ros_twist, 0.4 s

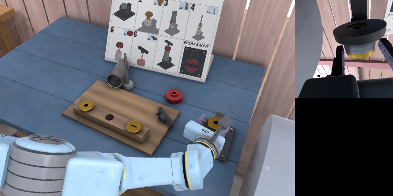R 802 -250 895, 92 37 -15, -38 93 0, 59. Camera 385 -581 1483, 34 63 -69, 87 -48 -1

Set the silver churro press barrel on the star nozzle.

twist: {linear: {x: -0.012, y: 0.056, z: 0.120}, angular: {x: -0.08, y: 0.17, z: 0.04}}
gripper: {position: 0.064}
